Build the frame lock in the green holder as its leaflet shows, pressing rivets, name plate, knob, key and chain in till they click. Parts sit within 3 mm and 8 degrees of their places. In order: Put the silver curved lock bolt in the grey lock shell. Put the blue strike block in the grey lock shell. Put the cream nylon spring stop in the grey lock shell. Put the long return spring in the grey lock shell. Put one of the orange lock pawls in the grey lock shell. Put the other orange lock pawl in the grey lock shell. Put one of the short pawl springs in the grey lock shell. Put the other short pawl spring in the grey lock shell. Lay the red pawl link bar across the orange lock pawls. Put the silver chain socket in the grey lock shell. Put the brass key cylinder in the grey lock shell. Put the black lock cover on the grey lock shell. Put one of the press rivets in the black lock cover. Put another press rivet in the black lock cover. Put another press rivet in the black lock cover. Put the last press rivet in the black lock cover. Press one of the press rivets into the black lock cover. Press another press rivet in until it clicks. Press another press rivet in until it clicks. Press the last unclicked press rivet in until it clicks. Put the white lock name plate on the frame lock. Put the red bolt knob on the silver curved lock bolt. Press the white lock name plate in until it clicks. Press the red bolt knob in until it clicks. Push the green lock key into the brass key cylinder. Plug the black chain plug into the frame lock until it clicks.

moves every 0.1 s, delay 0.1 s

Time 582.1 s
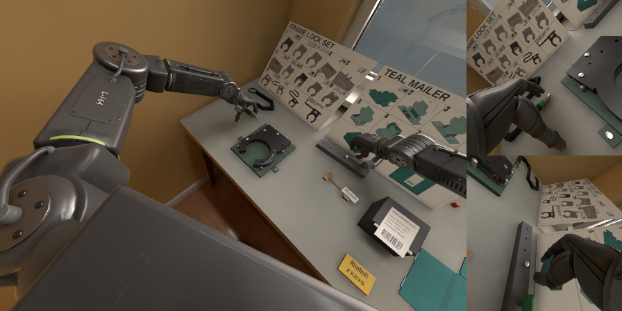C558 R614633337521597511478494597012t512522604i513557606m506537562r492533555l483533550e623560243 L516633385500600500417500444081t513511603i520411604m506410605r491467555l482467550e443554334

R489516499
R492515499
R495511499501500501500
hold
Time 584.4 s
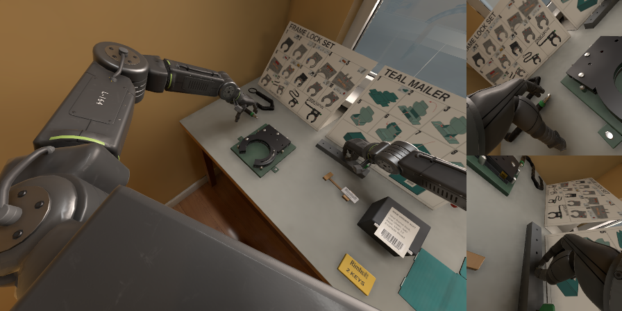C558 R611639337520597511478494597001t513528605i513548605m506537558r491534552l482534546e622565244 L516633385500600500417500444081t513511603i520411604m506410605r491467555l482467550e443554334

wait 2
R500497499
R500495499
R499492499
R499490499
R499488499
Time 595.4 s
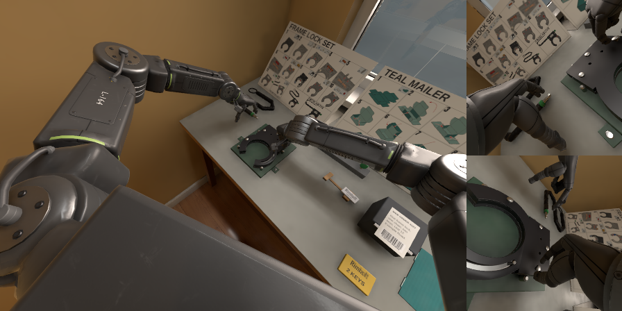C558 R551636351523597501478504597009t512524605i513554606m506537559r491534553l482534547e597569276 L516633385500600500417500444081t513511603i520411604m506410605r491467555l482467550e443555334

Rl500500501
R500499499m500500502l500500501
R500496499r500500501
R501492499m500500501l501500501
R505485500
R509480501e506486499
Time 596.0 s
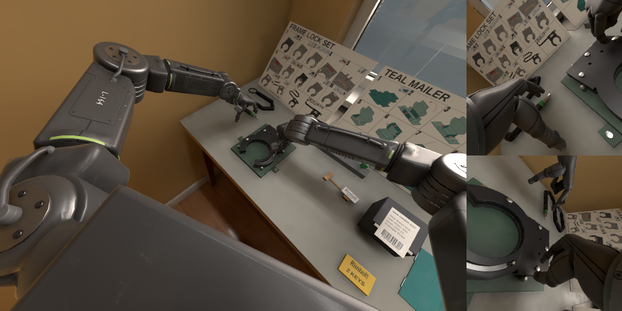C558 R551635351523597501478504597009t512524605i513555606m505537562r491534555l482534549e597569276 L516633385500600500417500444081t513511603i520411604m506410605r491467555l482467550e443554334

R513481502l500499501
R515485502
R511492501
hold
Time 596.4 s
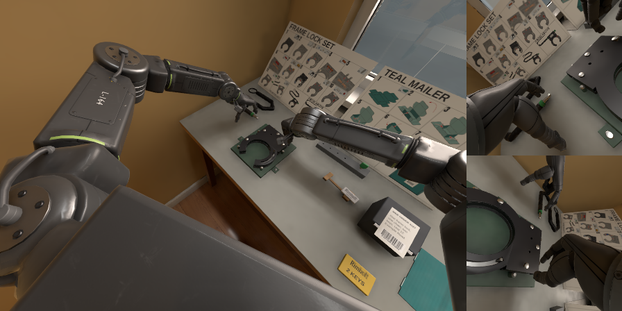C558 R555630352523597501478504597009t512524605i513555606m505537562r491534555l482533550e599565275 L516633385500600500417500444081t513511603i520411604m506410605r491467555l482467550e443555334

hold
R501499499
hold
hold
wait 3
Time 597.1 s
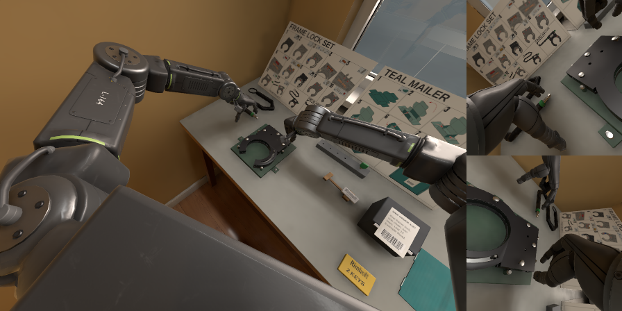C558 R556629352523597501478504597009t512524605i513555606m505537562r491534555l482533550e600564274 L516633385500600500417500444081t513511603i520411604m506410605r491467555l482467550e443555334

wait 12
Rt502500500i500501500m500500501
Rt519509499i500512501m500499509r500500502
Rt537524490i502540494m498515533r500502521l500500510
Rt541540476i505555483m497556541r497531544l495512530
Rt524548465i508547479m498585518r494575533l487547534
Rt498543466i507525484m500577491r493581508l481566513
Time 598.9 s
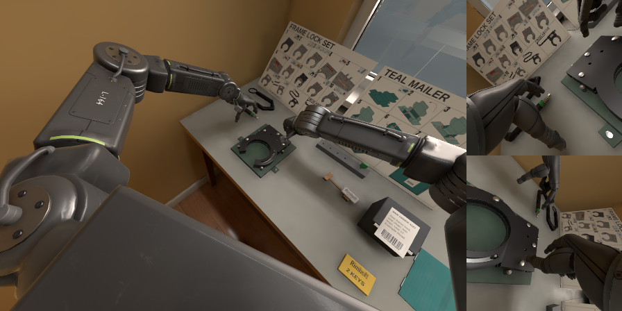C558 R556629352523597501478504597014t548544597i514591602m503551596r491536578l482533562e600564274 L516633385500600500417500444081t513511603i520411604m506410605r491467555l482467550e443555334

Rt489527479i505510492r498555486l488554495
Rt494510491i502502499m501513489l495524489
Rt499497503i497488510m500489507r501500500l501507495
Rt497484510i492461522m500447517r502468514l501493505
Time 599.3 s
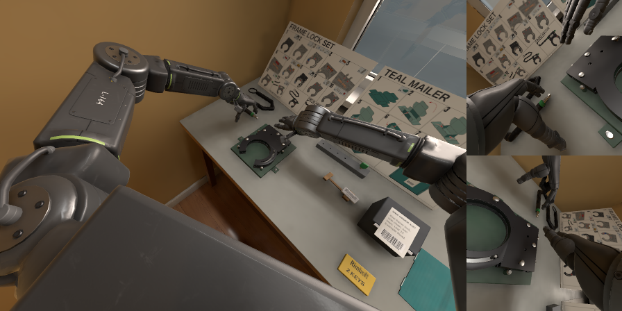C558 R556629352523597501478504597024t550585564i522617586m503627588r485616587l465597577e600564274 L516633385500600500417500444081t513511603i520411604m506410605r491467555l482467550e443555334

Rt488473511i492436519m501418494r504430502l508458509
Rt477465504i497439508m502427465r505425472l514437488
Rt474466494i500462500m502461460r504451456l513447469
Rm501490476r502484465
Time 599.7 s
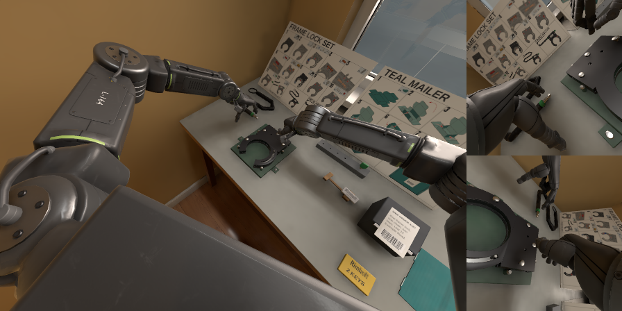C558 R556629352523597501478504597000t538561575i513558608m504546587r490549590l471556585e600564274 L516633385500600500417500444081t513511603i520411604m506410605r491467555l482467550e443555334

Rt489487497i500496499l504496484
Rt496497498m500500497r500500496l501499495
Rt498498499i500496499l500500496
R499499499 L500498498
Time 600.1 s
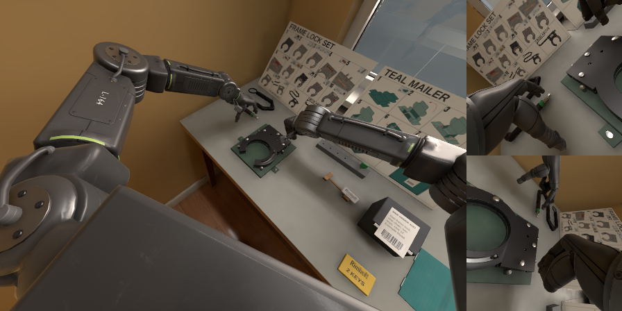C558 R556629352523597501478504597000t519538569i514543606m505537563r491533556l481532553e600564274 L516633385500600500417500444081t513511603i520411604m506410605r491467555l482467550e443555334

R491496500500499502500 L498493499500502500500
R481493501501499504500 L494487501500504500500
R468494503503499506500 L491479502500507500500
R457497504504498508500 L488474503500508500500
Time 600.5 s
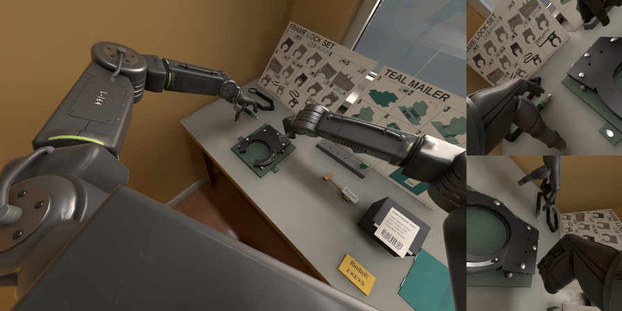C558 R554628353521598501477504597000t518537568i514541605m505537562r491533556l481532550e599564275 L515632385500600500416500445081t513511603i520411604m506410605r491467555l482467550e442554333

R448500505504498510500e478510513 L488474503500508500500
R443503505504497511500 L490477503500507500500
R444505505505497511500 L493483502500505500500
R449506505505497510500 L495488501500504500500
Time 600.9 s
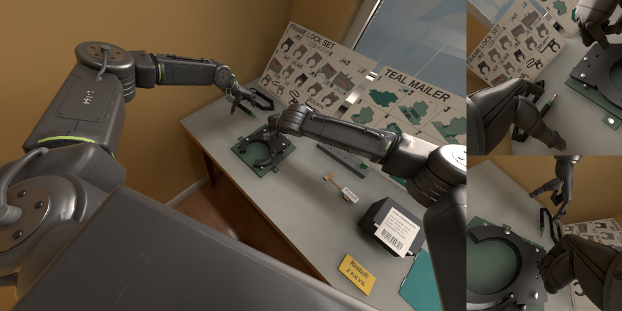C558 R537627355511599506475497597000t518537568i514540605m505537562r491533556l481532550e593567279 L512624387500600500412500453081t513511603i520411604m506410605r491467555l482467550e437553332

R457507504504497509500 L498492499
R465507503503498508500
R475507501502499506500
R484505500502499504500 L500499499
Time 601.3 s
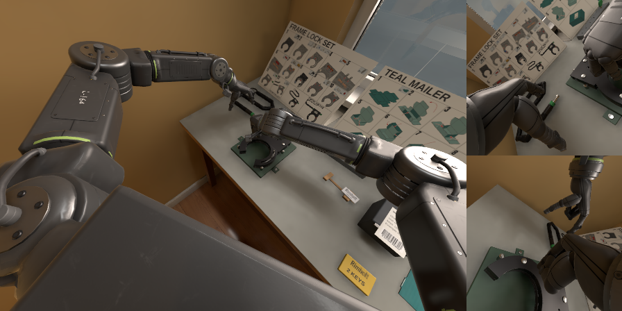C558 R521630357500600510473491596000t518537568i514540605m505537562r491533556l481532550e585573282 L511621387500600500410500456081t513511603i520411604m506410605r491467555l482467550e436553332

R491503499
hold
R499499499
hold
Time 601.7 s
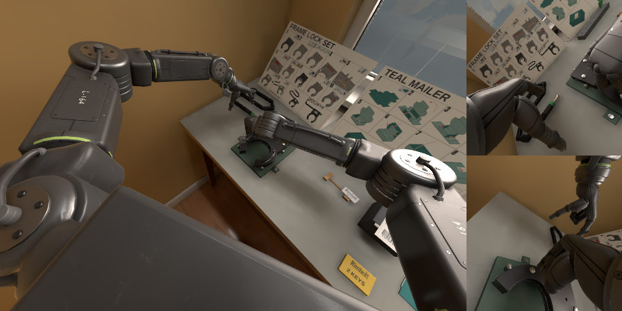C558 R517631357497599511472488595000t518537568i514540605m505537562r491533556l481532550e582575282 L511621388500600500410500456081t513511603i520411604m506410605r491467555l482467550e436553332

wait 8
R500504499
R499508499
R499510499
R499508499e495503501
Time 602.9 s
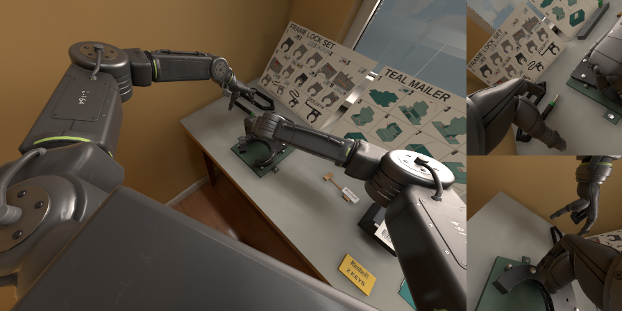C558 R517633357497599511472488595000t518537568i514540605m505537562r491533556l481532550e582576282 L510621388500600500410500456081t513511603i520411604m506410605r491467555l482467550e436553332

R500506499501501500500e497501501
R500505499
R501503499
R502501499
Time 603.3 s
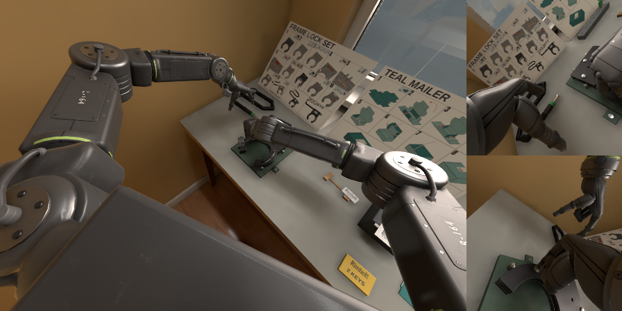C558 R516635357497599512473488595000t518537568i514540605m505537562r491533556l481532550e581577282 L510621388500600500410500456081t513511603i520411604m506410605r491467555l482467550e436553332

R503500499
R503501499
R502504499
R502507499
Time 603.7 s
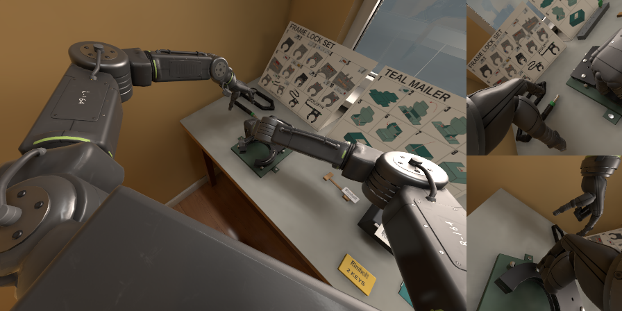C558 R517636358497599512473487595000t518537568i514540605m505537562r491533556l481532550e581577282 L510620388500600500410500456081t513511603i520411604m506410605r491467555l482467550e436553332

R501510499
R502513499
R502515498
R503516498i500499500
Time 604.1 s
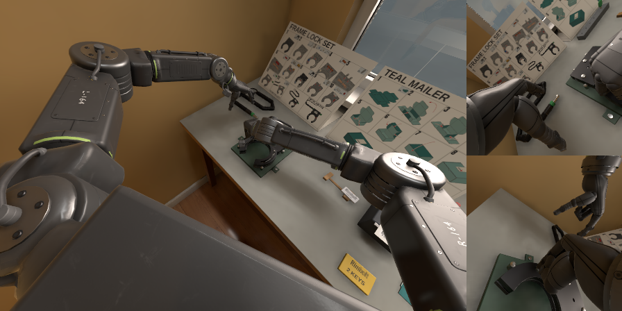C558 R513635356496599513473487595000t518537568i514541605m505537562r491533556l481532550e577576280 L507619385500600500410500456081t513511603i520411604m506410605r491467555l482467550e433552330

R504516498
hold
hold
hold
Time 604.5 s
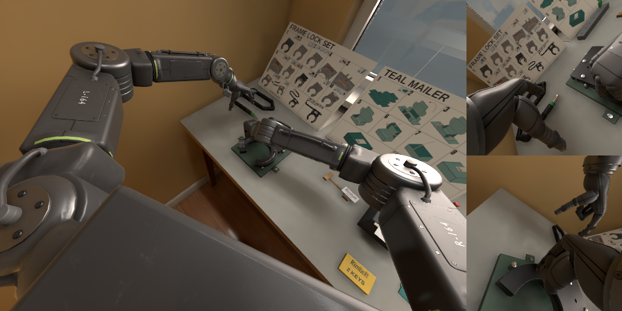C558 R513636356496599513473486595000t518537568i515539604m505537562r491533556l481532550e577577280 L507619385500600500410500456081t513511603i520411604m506410605r491467555l482467550e433552330

R504508497
R504502498
R506491499i500501500
R511482503i500501500 L501499499
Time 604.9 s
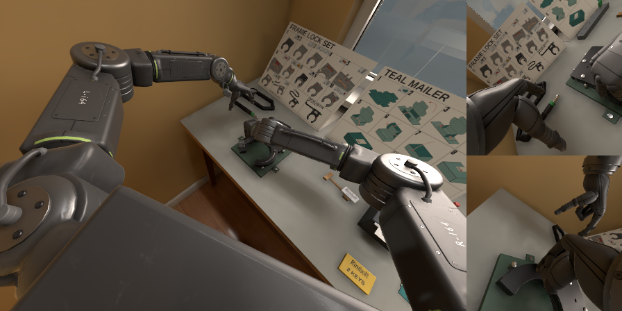C558 R513636356496599513473487595000t518537568i515540604m505537562r491533556l481532550e577577280 L507619386500600500410500456081t513511603i520411604m506410605r491467555l482467550e433552330

R523481512i500499500
R534485520i500501500e509482502
R539493524e507486501
R539497524
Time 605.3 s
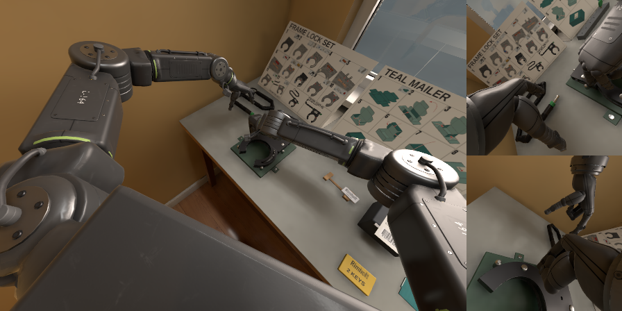C558 R523632361497599512473488596000t518537568i515540604m505537562r491533556l481532550e583574282 L511620387500600500410500456081t513511603i520411604m506410605r491467555l482467550e436553332

R532502519i500498500
R524506514
R515508508
R507509503i500501500
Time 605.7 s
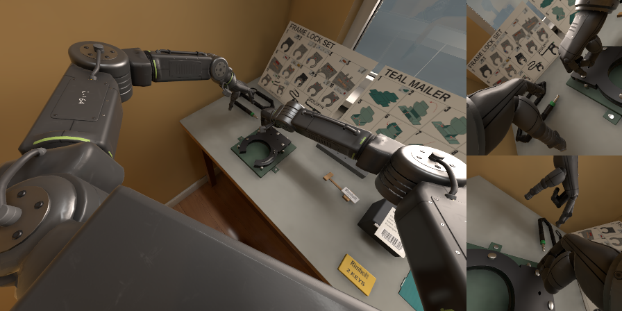C558 R534633369497599512473488596000t518537568i515539604m505537562r491533556l481532550e585572282 L510621388500600500410500456081t513511603i520411604m506410605r491467555l482467550e436553332

R502509500
R500510499
R500510498i500499500
R500510498
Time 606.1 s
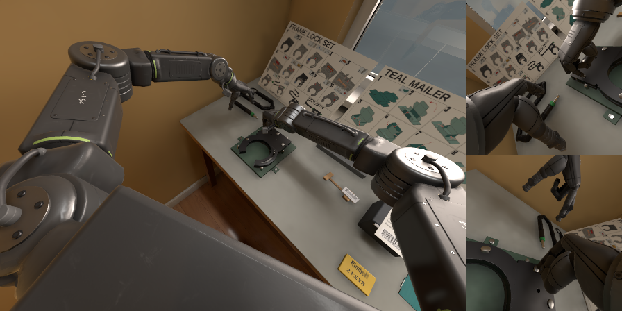C558 R536636370497599512473488595000t518537568i515540604m505537562r491533556l481532550e583574282 L510621388500600500410500456081t513511603i520411604m506410605r491467555l482467550e436553332

R501513497i500500501
R501516498
Ri500501500
hold
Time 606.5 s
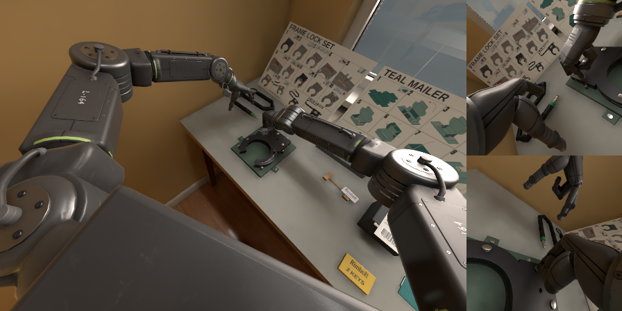C558 R532636368496599513473486595000t518537568i515539604m505537562r491533556l481532550e579574280 L507619385500600500410500456081t513511603i520411604m506410605r491467555l482467550e433552330

Ri500501500
Ri500501500
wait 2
R501509496
R502502496
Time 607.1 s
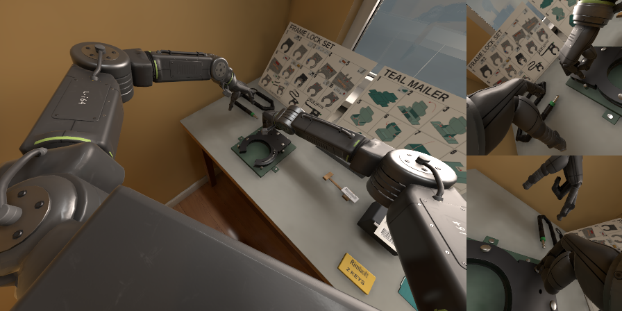C558 R532636369496599513473486595000t518536568i515538604m505537562r491533556l481532550e579574280 L507619386500600500410500456081t513511603i520411604m506410605r491467555l482467550e433552330

R506491495i500502501
R511482494i500503501
R523480489i499503501e524485492
R532486485i499502501
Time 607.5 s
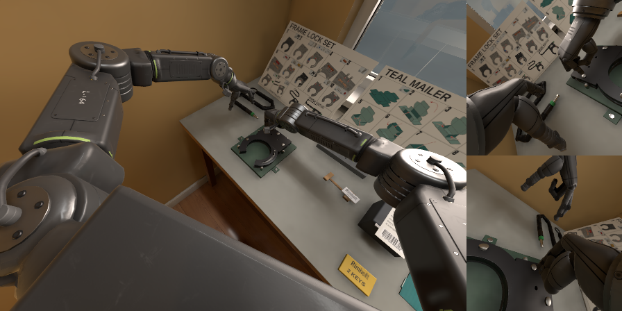C558 R530634367497599512474487596000t518537568i515539604m505537562r491533556l481532550e577573278 L503621385500600500410500457081t513511603i520411604m506410605r491467555l482467550e429553329

R534497485i500501500
R528505488
R518509492
R508510496i500499500
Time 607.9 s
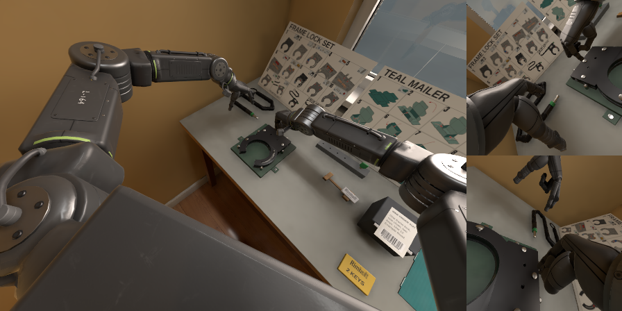C558 R548633366497599512473487595000t518537568i515540604m505537562r491533556l481532550e594571277 L510621388500600500410500456081t513511603i520411604m506410605r491467555l482467550e436553332

R502510498i500498499
R500510498i500499500
R500510498i500501500
R500510498
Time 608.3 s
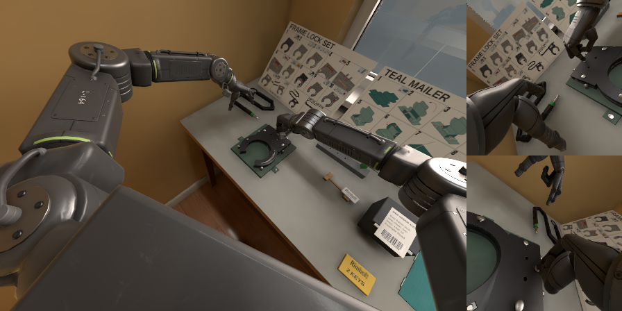C558 R549636365497599512473487595000t518537568i515539604m505537562r491533556l481532550e594573276 L510621388500600500410500456081t513511603i520411604m506410605r491467555l482467550e436553332

R501513498
R501515498i500501500
R501515498i499500500
Ri499503501
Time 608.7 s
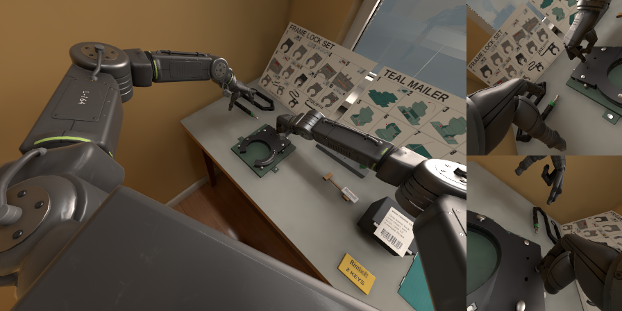C558 R545636363496599513473486595000t518537568i515538604m505537562r491533556l481532550e590573274 L507620385500600500410500456081t513511603i520411604m506410605r491467555l482467550e433552330

hold
Ri500501501
Ri499503501
hold
